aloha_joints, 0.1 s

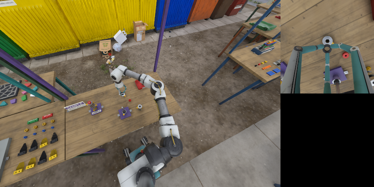R joints 100 27 -94 60 -86 90 5, 687 -127 69, 0 0 -100, -89 -47 0, 25, tips 0 -18 199, 16 9 199, -17 10 199. Torso joints 282. Camera 120 -40 952, 45 -25 -86, -49 -87 0
[1.747, 0.473, -1.640, 1.055, -1.492, 1.576, 0.096, 0.14, 0.000, -0.018, 0.199, 0.016, 0.009, 0.199, -0.017, 0.010, 0.199, 0.282]

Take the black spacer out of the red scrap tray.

[1.727, 0.468, -1.644, 1.021, -1.499, 1.558, 0.075, 0.06, 0.000, -0.006, 0.195, 0.001, -0.001, 0.193, -0.002, 0.001, 0.193, 0.282]
